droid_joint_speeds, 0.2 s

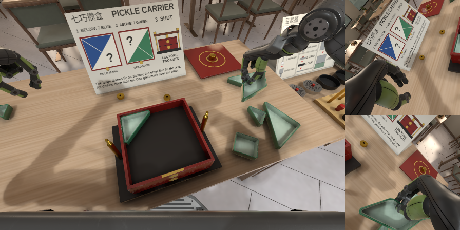R joints 78 61 -64 106 82 -79 13, 482 -256 147, -13 -8 -99, 85 50 -15, 0, tips 15 39 124, 24 53 126, 5 53 125, -10 43 56, -22 42 51. L joints 107 94 -81 121 99 -76 7, 370 369 220, -1 -1 -100, -93 37 0, 18, tips 15 -30 124, 24 -63 125, 7 -64 125, -10 -40 66, -22 -40 59. Torso joints 360. Base. Head 0 55. Camera 93 0 497, 57 0 -82, 0 -100 0

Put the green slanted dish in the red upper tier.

[-0.02, -0.19, 0.08, -0.02, 0.43, -0.04, -0.99, 0.99, 0.000, 0.000, 0.000, 0.000, 0.000, 0.000, 0.000, 0.000, 0.000, 0.000, 0.000, 0.000, 0.000, 0.000, 0.000, 0.00, 0.00, 0.00, 0.00, 0.00, 0.00, 0.00, 0.81, 0.000, 0.000, 0.000, 0.000, 0.000, 0.000, 0.000, 0.000, 0.000, 0.000, 0.000, 0.000, 0.000, 0.000, 0.000, 0.000, 0.000, 0.000, 0.00, 0.00, 0.00]
